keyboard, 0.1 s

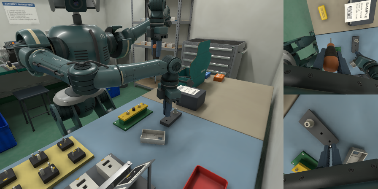R 102 356 554, -1 100 0, 34 0 -94, 8. L 68 147 766, 0 100 -1, 49 0 -87, 29. Base. Camera 413, 0 43 90, 100 1 0

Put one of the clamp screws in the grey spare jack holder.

R> f4 w1 x8 L> x29
